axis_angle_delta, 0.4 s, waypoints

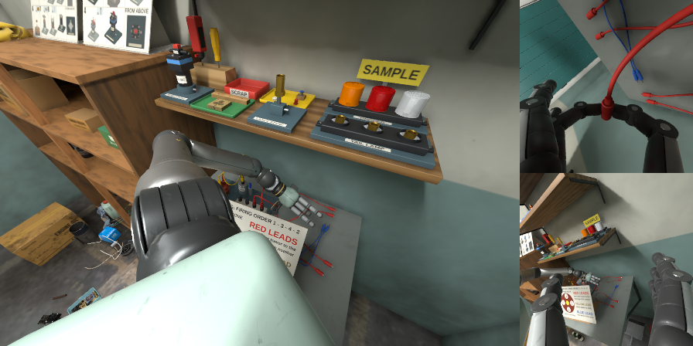R 407 -221 576, 51 86 -7, 80 -50 -34, 126, tips 0 -75 145, 23 74 147, 0 74 147, -23 74 147. L 485 371 159, 51 -66 -55, 29 74 -61, 8, tips 0 14 127, 23 -78 145, 0 -11 129, -23 -77 145. Base. Head 61 43. Camera 92 73 811, 35 64 -68, 88 -48 0

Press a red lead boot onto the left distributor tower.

right position: 0.0 0.0 0.0; rotation: 0.92 -0.23 -0.31 0.1; thumb: 0.0 0.0 0.0
left position: 1.1 4.1 3.5; rotation: -0.75 0.29 0.59 24.9; gripper: 0.0; thumb: 0.0 -1.5 -0.9; index: 0.0 0.0 0.0; middle: 0.0 2.4 -1.6; ring: 0.0 0.0 0.0
base: 0.0 0.0 0.0
head: -0.1 0.0
